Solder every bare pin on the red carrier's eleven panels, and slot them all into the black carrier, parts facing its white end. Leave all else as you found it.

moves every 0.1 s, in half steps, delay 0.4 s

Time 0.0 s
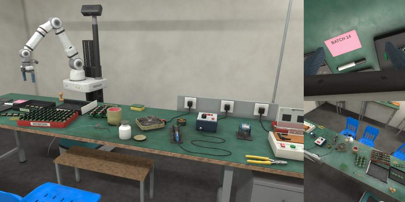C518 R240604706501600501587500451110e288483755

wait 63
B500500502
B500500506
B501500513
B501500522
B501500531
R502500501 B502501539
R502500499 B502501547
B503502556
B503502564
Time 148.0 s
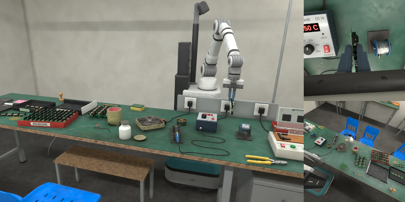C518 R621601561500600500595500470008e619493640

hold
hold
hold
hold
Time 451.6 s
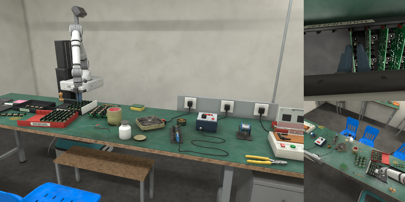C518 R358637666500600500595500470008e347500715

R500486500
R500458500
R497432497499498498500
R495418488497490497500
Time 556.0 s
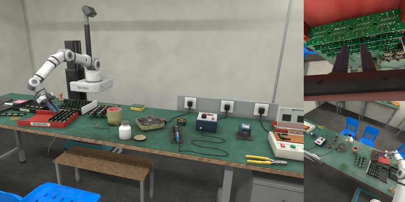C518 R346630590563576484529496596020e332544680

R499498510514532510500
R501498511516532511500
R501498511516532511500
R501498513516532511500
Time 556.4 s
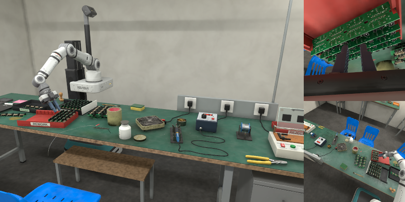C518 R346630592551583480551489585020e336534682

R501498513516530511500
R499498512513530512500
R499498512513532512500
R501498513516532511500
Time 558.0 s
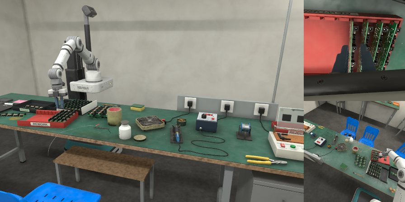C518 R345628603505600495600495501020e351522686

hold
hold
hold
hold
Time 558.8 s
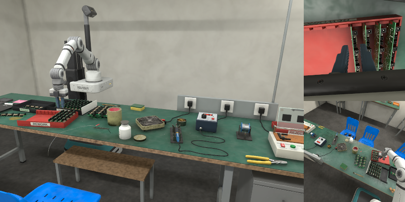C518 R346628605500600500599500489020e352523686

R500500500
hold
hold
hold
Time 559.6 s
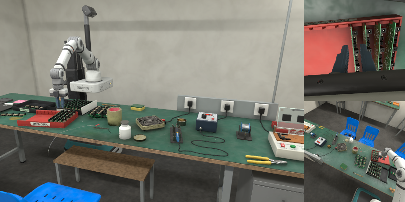C518 R346628605500600500599500489020e352523686

R500538500
R500544500
R499536498
R500522500
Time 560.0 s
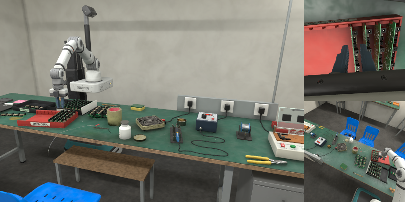C518 R346628605500600500599500489020e352523686

R500508500
hold
R500498500501500498480
hold
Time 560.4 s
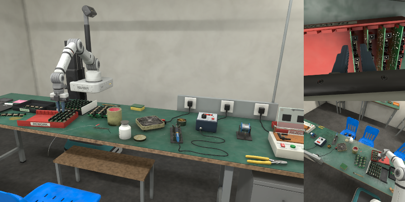C518 R346636605500600500599500489020e352527683

hold
hold
hold
hold
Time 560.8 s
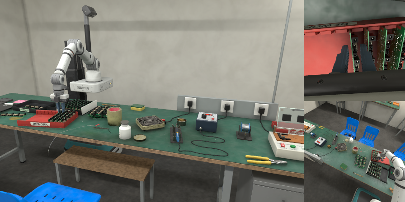C518 R346637605500600500599500489020e352528683

R502496501
R502476501
R502452499
R502436501
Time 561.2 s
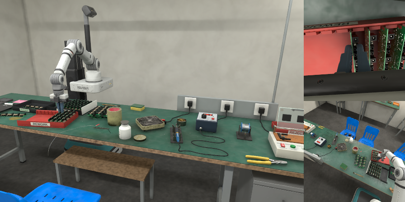C518 R345637605500600500599500489008e352528683

R503432503500500500500
R504426507
R506420514500504500500
R511418528500508500500
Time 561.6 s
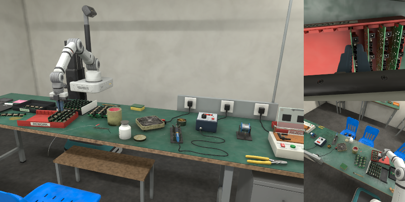C518 R345632605500600500599500489008e352525684

R517422542500510500500
R527442561500514500500
R533464577500520500500
R535478584502522501500
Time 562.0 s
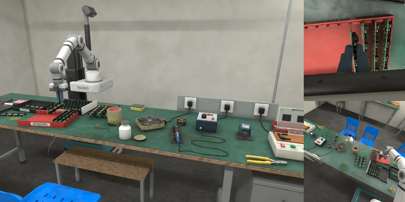C518 R346617607500600500599500488008e353517690

R535484584502520499500
R530488571501518498500
R523492552500514500500
R511496528
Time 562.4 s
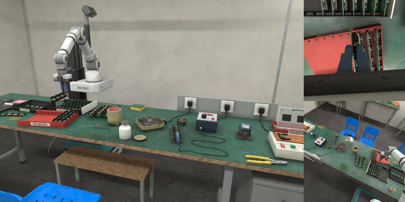C518 R351604619500600499597500477008e356503702

R504498509
hold
hold
R500500500
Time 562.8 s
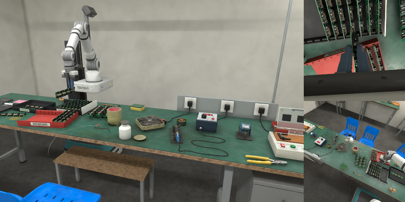C518 R357601634500600500593500464008e359493713

hold
hold
hold
hold
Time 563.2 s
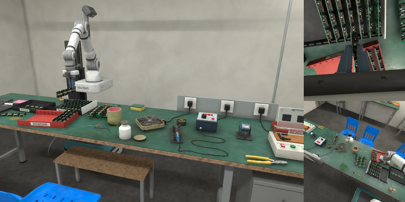C518 R358601635500600500593500464008e359493714

hold
hold
hold
hold
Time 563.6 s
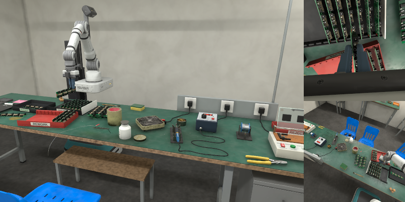C518 R358601635500600500593500464008e359493714

B502500500
B505500500
B507500500
B510500501
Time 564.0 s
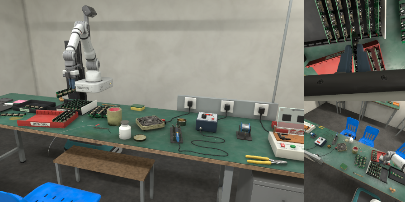C518 R358601635500600500593500464008e359493714

B513500501
B516500501
B519500501
B522500502
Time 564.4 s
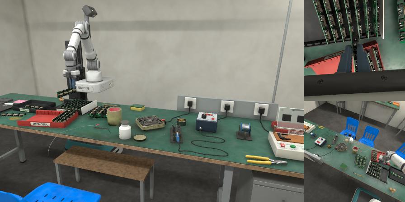C518 R359601635500600500593500464008e361493713

B525500502
B528500503
B530500503
B532500504
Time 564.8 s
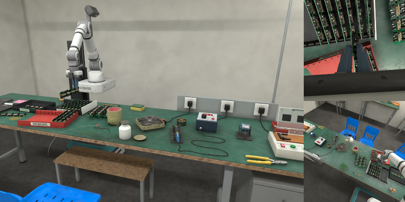C518 R366601633500600500593500464008e367493711

B535500504
B538501505
B540501505
B541501504
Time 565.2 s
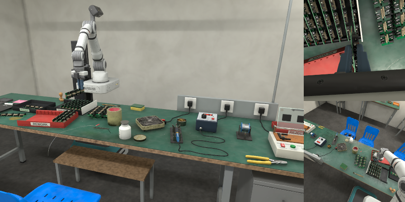C518 R377601629500600500593500464008e378493707

B544501504
B546501504
B548501503
B550500503
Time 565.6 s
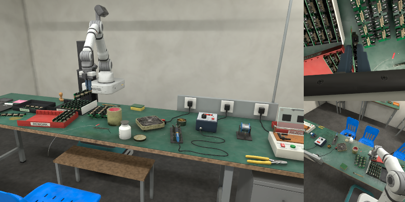C518 R393601624500600500593500464008e393493702

B551500502
B552500503
B554501503
B556501503
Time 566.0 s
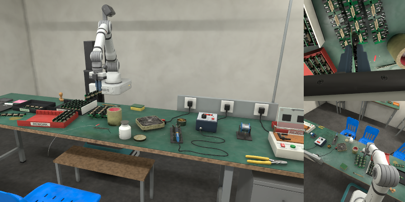C518 R412601618500600500594500465008e413493697

B557500503
B557500502
B558500503
B559501504
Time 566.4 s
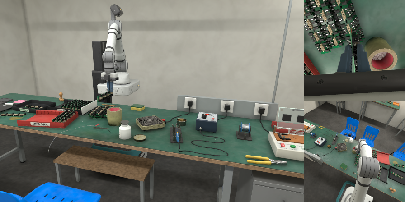C518 R434601612500600500594500466008e434493690

B560501504
B560500502
B561500502
B561500502
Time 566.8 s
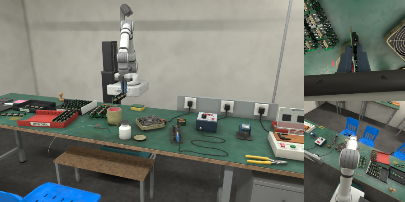C518 R459601604500600500594500466008e458493683

B561500503
B560500503
B560501503
B560501503
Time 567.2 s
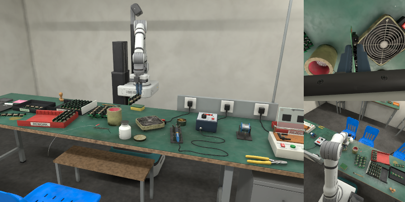C518 R484601597500600500594500467008e483493675

B559501502
B558501501
B558501501
B557501501
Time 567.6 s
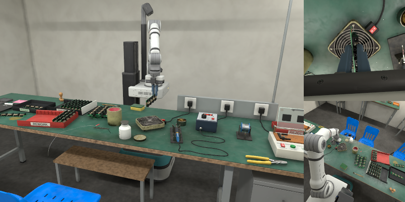C518 R511601590500600500595500468008e509493668

B555501501
B554501500
B553501500
B551501500
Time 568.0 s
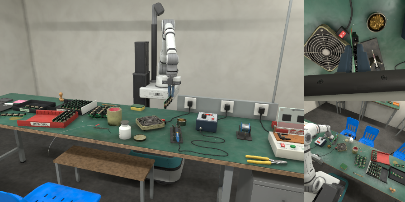C518 R536601583500600500595500468008e533493661

B550501500
B548501499
B546501499
B544501499
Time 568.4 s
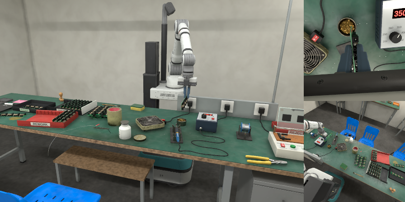C518 R559601576500600500595500469008e556493655

B542501500
B540501500
B537501499
B534501498
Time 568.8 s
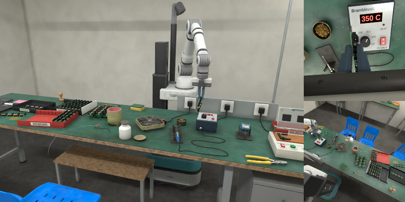C518 R580601571500600500595500470008e576493649

B532501498
B530501497
B528501496
B525501496
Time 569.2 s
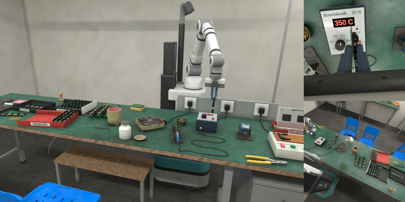C518 R598601567500600500595500470008e593493645

B522501496
B519501496
B516501496
B513501496
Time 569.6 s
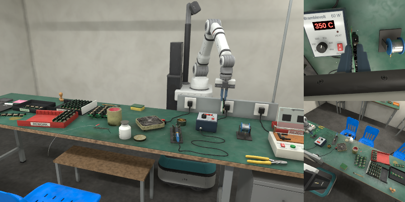C518 R611601563500600500596500471008e606493642

B511501497
B508501497
B505501497
hold
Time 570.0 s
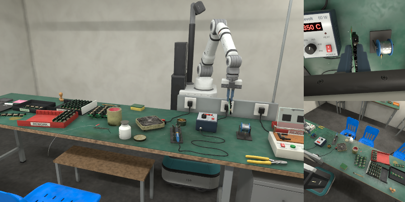C518 R619601561500600500596500471008e614493640

hold
hold
B500500500
hold
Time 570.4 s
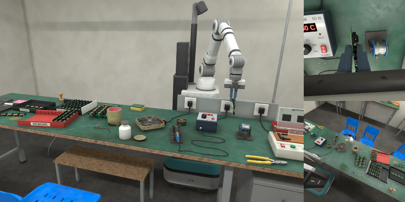C518 R623601560500600500596500471008e618493639

hold
hold
hold
hold
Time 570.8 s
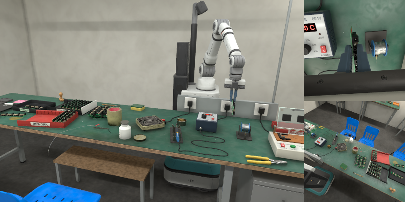C518 R623601560500600500596500471008e618493639

hold
hold
hold
hold
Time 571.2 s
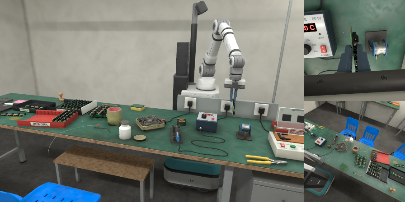C518 R623601560500600500596500471008e618493639

hold
hold
hold
hold
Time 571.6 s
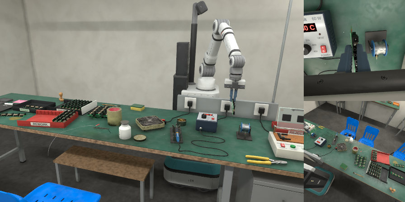C518 R623601560500600500596500471008e618493639

hold
hold
hold
hold
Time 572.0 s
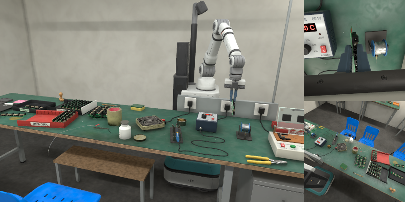C518 R623601560500600500596500471008e618493639

hold
hold
hold
R503524497
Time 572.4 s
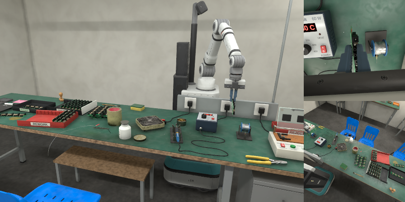C518 R623601560500600500596500471008e618493639

R504552495
R505578491
R507584489
R507576491
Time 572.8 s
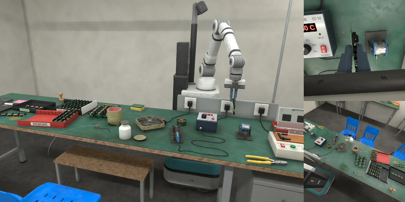C518 R623601560500600500596500471008e618493639

R504556493
R503530497
hold
hold
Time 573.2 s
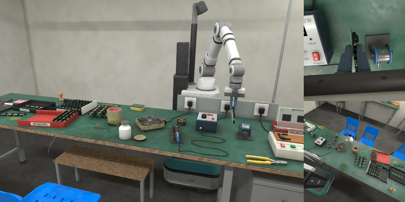C518 R624616559500600501596500471008e619499631

hold
hold
hold
hold
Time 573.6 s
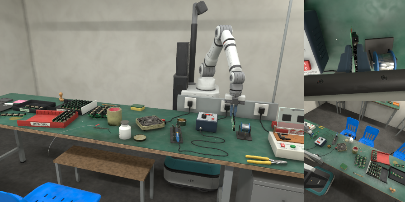C518 R624624558500600500596500471008e619503627

hold
hold
hold
hold
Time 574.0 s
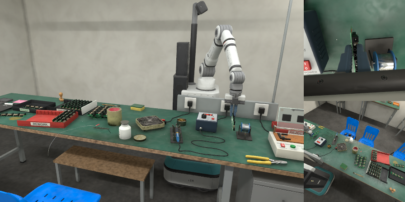C518 R624624558500600500596500471008e619502627

hold
hold
hold
hold
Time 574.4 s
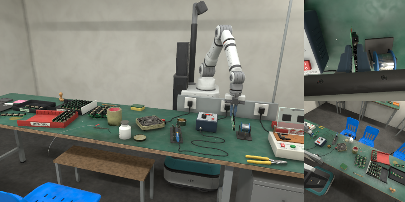C518 R624624558500600500596500471008e619502627

hold
hold
hold
hold
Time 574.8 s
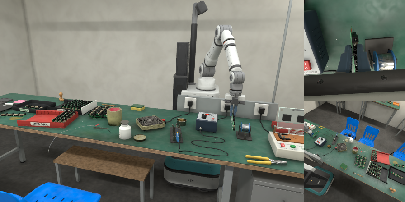C518 R624624558500600500596500471008e619502627

hold
hold
hold
hold
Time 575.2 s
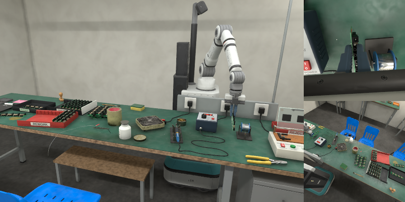C518 R624624558500600500596500471008e619502627

hold
R502504501503502511500
R502510499508502525500
R505514497510500532500
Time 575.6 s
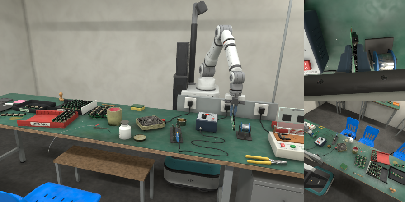C518 R624624558500600500596500471008e619502627

R505514497510500532500
R504512499510500532500
R506512500510500532500
R507512498509500534500
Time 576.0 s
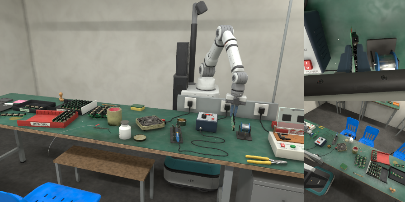C518 R625625558492600503595509470008e622504625

R505512497509500534500
R507512498510500532500
R507514498510500532500
R511526497510500532500
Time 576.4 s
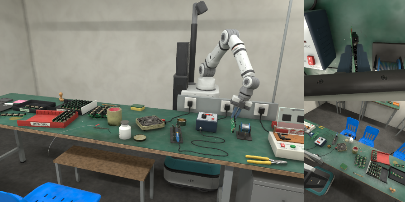C518 R626627557468594510590533472008e630511620

R516538496510500530500
R513538497507500521500
R509530498503500511500
R502522499501500504500
